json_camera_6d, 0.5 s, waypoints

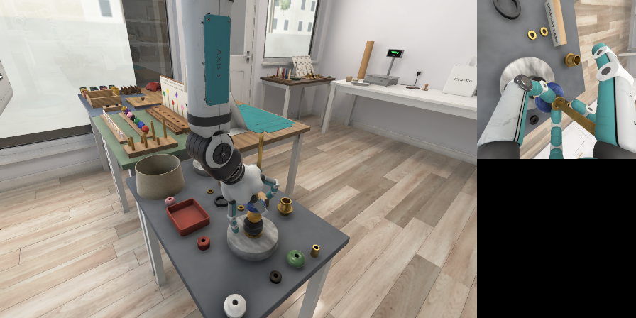R 49 111 604, 41 54 74, 83 12 -54, 29, tips 0 -16 130, 89 -29 145, 20 28 141, -10 14 131, -89 -29 146. Base. Camera 528, 4 -88 -48
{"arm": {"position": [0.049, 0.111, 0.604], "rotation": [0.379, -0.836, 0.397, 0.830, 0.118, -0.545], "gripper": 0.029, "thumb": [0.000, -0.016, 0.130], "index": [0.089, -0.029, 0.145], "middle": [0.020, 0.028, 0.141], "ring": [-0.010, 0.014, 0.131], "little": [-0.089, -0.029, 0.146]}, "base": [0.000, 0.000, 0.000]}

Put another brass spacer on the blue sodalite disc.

{"arm": {"position": [0.049, 0.114, 0.605], "rotation": [0.379, -0.836, 0.397, 0.830, 0.118, -0.545], "gripper": 0.028, "thumb": [0.000, -0.015, 0.130], "index": [0.089, -0.029, 0.145], "middle": [0.021, 0.029, 0.141], "ring": [-0.010, 0.013, 0.131], "little": [-0.088, -0.029, 0.146]}, "base": [0.000, 0.000, 0.000]}
